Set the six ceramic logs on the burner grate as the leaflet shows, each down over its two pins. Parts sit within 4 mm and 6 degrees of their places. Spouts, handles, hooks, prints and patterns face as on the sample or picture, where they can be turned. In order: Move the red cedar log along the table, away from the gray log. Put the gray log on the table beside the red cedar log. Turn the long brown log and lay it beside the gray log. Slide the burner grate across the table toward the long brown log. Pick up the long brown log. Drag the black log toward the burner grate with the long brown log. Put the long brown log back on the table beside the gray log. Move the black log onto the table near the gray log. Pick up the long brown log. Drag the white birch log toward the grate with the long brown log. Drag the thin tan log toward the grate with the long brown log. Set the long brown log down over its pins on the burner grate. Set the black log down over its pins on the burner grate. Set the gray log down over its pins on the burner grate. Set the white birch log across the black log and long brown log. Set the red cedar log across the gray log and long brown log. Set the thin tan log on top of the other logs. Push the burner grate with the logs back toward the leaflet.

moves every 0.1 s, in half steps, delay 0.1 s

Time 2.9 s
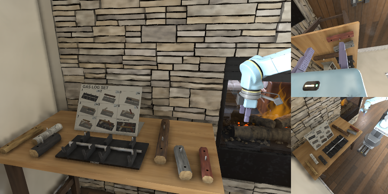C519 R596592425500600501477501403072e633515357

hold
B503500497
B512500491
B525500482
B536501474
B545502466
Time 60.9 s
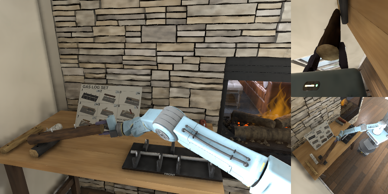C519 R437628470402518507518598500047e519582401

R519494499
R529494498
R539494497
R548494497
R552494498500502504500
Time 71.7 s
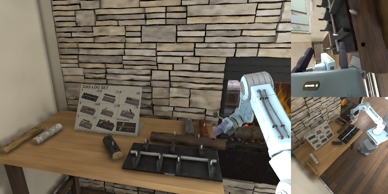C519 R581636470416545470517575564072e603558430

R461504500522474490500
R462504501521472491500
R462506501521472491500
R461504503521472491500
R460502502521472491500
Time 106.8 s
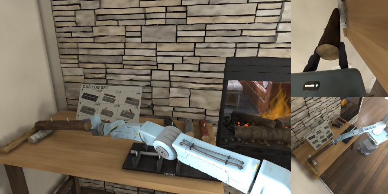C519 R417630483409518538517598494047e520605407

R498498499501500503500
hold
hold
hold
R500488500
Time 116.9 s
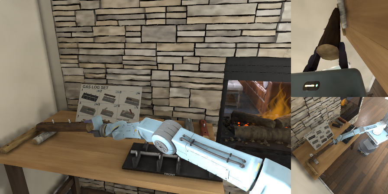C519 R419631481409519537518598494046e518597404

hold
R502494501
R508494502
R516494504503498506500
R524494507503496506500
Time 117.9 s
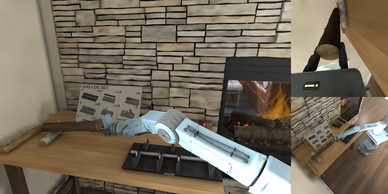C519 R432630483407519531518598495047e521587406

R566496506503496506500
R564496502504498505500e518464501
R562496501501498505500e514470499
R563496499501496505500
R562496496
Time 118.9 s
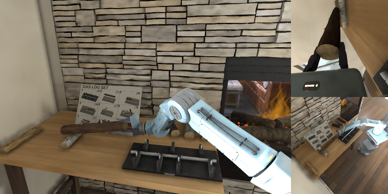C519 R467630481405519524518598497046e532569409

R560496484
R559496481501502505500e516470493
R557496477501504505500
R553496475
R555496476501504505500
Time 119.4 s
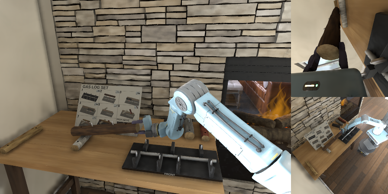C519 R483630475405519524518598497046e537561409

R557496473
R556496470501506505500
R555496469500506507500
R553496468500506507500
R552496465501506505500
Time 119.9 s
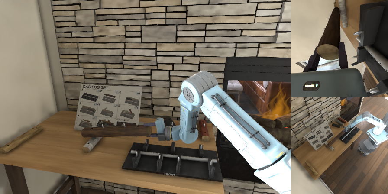C519 R499630467406519529518598496046e544553408

R551496463501506505500
R550496462501508505500
R551496460501508505500
R548496456501508505500
R546498455500508507500e511480493
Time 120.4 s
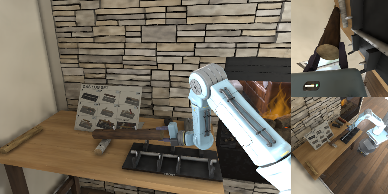C519 R513630457408519535518598495046e550547407

R546498455500510507500e508482493
R543496458501510505500e514482499
R539496460503508506500e515482502
R530498464503508506500e514486503
R523498472501506505500e511488504
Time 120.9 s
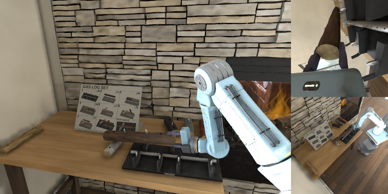C519 R525630445412519543517598493047e553543406

R519496479501504505500e508488507
R513498485e507492508
R508498491503502506500e504492505
R502490497e504488498
R497480501502500504500e505478491
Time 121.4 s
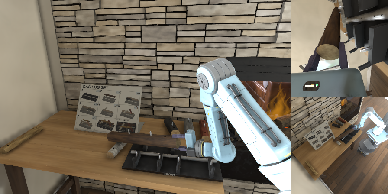C519 R529630441414519547517598491046e555542406

R497470501e508470486
R498462499e513468482
R498462499e514474487
R499470502e512482495
R499484502506500510500e506490501
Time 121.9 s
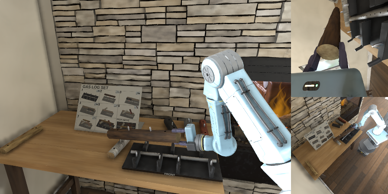C519 R529623441414521546519598490046e557535399

Re502498504
R497494501
hold
R497492501
R498484499506496506500
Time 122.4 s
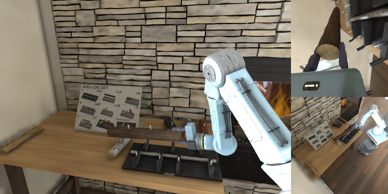C519 R529622441414520547518598491046e557534398

R500470500506490501500
R501448498507482495500
R499430497508476491500
R500414493508474491500
R499404490506474490500
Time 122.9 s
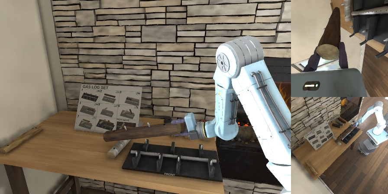C519 R529611440411532533532595496047e563525388

R498396487504474489500
R496394484501476487500
R492392482499476486500
R491396479500476484500
R496402479503478483500
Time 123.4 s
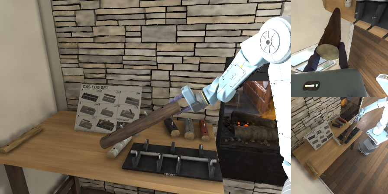C519 R529584436416553511554584506047e579511365

R498406480504478484500
R501414482505476487500
R502422488508476486500
R503428490511476485500
R504432493513476485500
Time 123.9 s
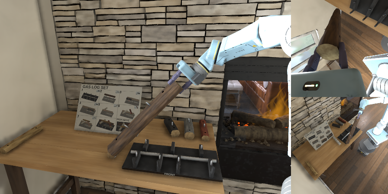C519 R529561432432573498571566524047e587508356

R505440499514476487500
R506444501515474486500
R507452504515476486500
R508458507517476487500
R508462509517476487500
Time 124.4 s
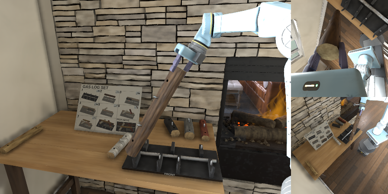C519 R532546432451587497575544549047e585508357

R507466511518476485500
R506470510518476485500
R504472509517474487500
R500476507514472487500
R499480506514472487500
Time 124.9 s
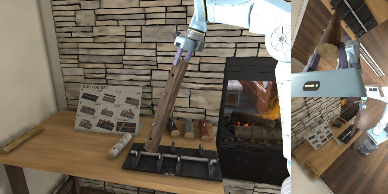C519 R534538435469595503567519572047e581510360

R494482506515470490500
R489484503513468494500
R485488503512466495500
R482490503514466496500
R479492504515466497500
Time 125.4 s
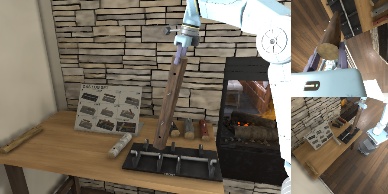C519 R531535436479597509543501590047e577511362

R475494504514466496500
R473498507512466495500
R471502511511466497500
R469502510514466499500
R468504512517468498500
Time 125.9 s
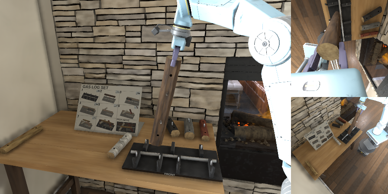C519 R524535438480597515511487599047e573512364

R467508513516468500500
R464512514518468501500
R462516515520470502500
R457518515521470500500
R453522517519470499500
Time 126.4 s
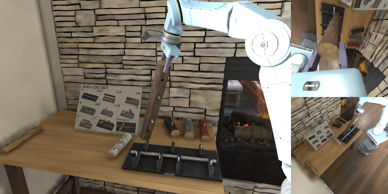C519 R513539442474593527482468593047e571512364

R451528518521470500500
R445530515521470503500
R443534516523470504500
R435538516522470506500
R432542514522472506500
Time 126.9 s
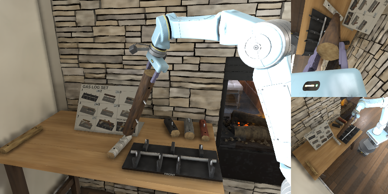C519 R498549448462585537458449575047e568514365

R425546510523474508500
R422548508524474511500
R415552504524474511500
R413554503524476514500
R410556499523476516500
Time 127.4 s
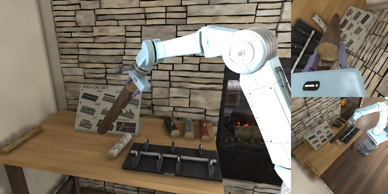C519 R475563451445572542448431550047e561518370

R410556497522478515500
R409556494522480515500
R411556490521482516500
R414556490520486518500
R415558488518490517500
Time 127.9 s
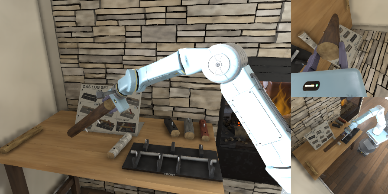C519 R450580450428555542451416525047e551527381

R415560484520492518500
R416560482519494520500
R420558482515500522500e439562523
R422562479514504524500e432566510
R422566471513508526500e430578506
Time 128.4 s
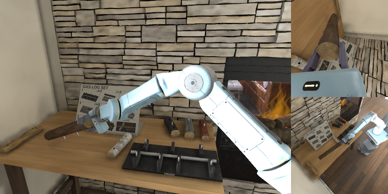C519 R427598446419536546464407510048e537543391

R428570473511512529500
R440568472508514530500
R454564471505514531500
R473552482504510521500
R489534491506504513500
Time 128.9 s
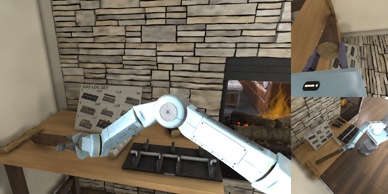C519 R411618439420516557486401508049e519565391

R497512498
R500502500503500506500
hold
hold
R500496500505500503500
hold
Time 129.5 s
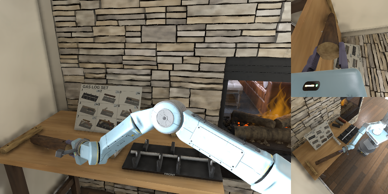C519 R410622438420513558489401507049e517570391

hold
hold
hold
R501498498
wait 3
R503492502
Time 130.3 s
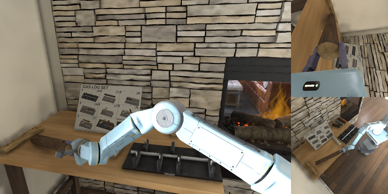C519 R410622438420513558489401506049e517570391

R507488504502498501500
R509480508500496500500
R512474511498496499500
R518468513498494496500
R522462515497494494500
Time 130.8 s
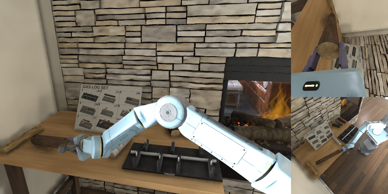C519 R412618440418518555484402509048e520566392

R524458514495494493500
R524458514495494493500
R526458510495494493500
R527458509495494493500
R527458506495494493500
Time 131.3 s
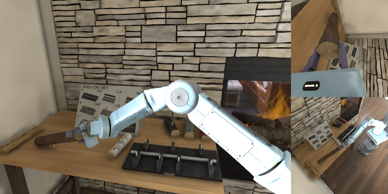C519 R420608443418533547472405516048e528555393

R527458506497494494500
R528458504495496493500
R528460504496496491500
R528460500496496491500
R528464500495496493500
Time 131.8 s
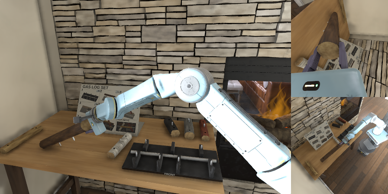C519 R427598444421547540459412521047e534544390

R526464499497496494500
R524466498497496494500
R525466496498498492500
R524466495496498491500
R522468494495498493500
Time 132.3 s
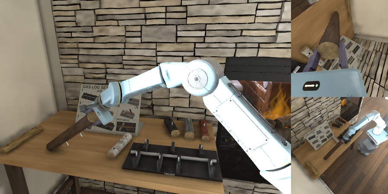C519 R435590444427559534447419525047e539537386

R523470497497498494500
R521470496499498495500
R520470493499498495500
R517474494499498497500
R514480496498498499500
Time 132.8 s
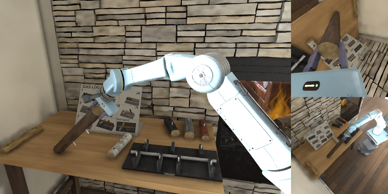C519 R441583442433568529438427528047e541533382

R507484500
R504488500501500503500
hold
hold
hold
